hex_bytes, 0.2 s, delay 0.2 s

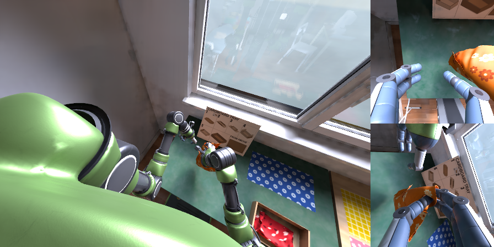R 123 664 285, 9 68 73, 56 -64 52, 0, tips 0 -5 146, 12 4 147, -12 3 147. L 18 751 374, 5 100 7, 85 0 -52, 43, tips 0 31 145, 12 -29 146, -12 -29 147. Base. Camera 1010, 0 83 56, 100 0 0

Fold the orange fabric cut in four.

7A48E97AE70476E79DFEE80080080080080080080080080081983A7EF7D19638A8A96800800800800800800800800800800800800
